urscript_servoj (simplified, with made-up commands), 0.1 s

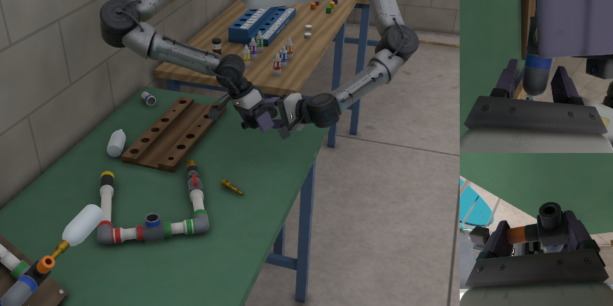R joints 57 64 -93 123 61 -47 140, 383 -221 933, 16 40 -90, -95 -19 -25, 79. L joints 52 3 -89 68 132 -64 -8, 349 -176 936, -70 -66 -29, -22 -19 96, 55. Torso joints 453. Base. Camera 1725 -681 1730, -81 23 -53, 28 96 -3
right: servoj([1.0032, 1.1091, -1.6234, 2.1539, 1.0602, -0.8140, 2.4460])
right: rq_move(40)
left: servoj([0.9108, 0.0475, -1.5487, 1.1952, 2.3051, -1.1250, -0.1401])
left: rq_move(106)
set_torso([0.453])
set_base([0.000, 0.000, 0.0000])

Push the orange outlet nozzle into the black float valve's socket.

right: servoj([1.0037, 1.1092, -1.6232, 2.1539, 1.0620, -0.8139, 2.4454])
right: rq_move(148)
left: servoj([0.9102, 0.0547, -1.5471, 1.2048, 2.3010, -1.1107, -0.1354])
